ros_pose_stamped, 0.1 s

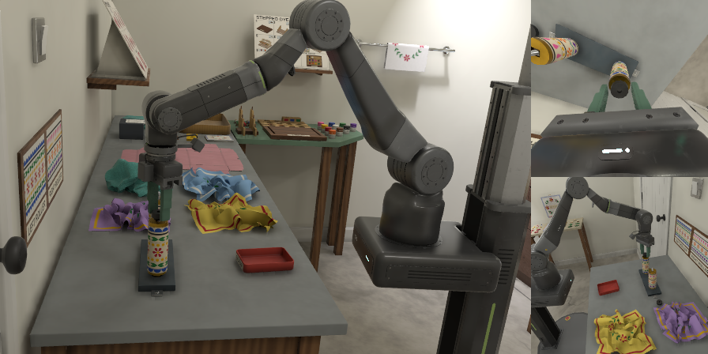R 667 114 169, 0 0 -100, -59 80 0, 42. Base. Camera 530 1231 592, -8 -96 -28, -100 6 8
pose: {position: {x: 0.6671, y: 0.1140, z: 0.1688}, orientation: {x: -0.312, y: 0.950, z: 0.000, w: 0.001}}
gripper: {position: 0.0421}
base: {forward: 0.0000, left: 0.0000, turn_left: 0.000}

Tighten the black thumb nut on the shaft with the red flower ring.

pose: {position: {x: 0.6680, y: 0.1145, z: 0.1690}, orientation: {x: -0.540, y: 0.841, z: 0.001, w: 0.000}}
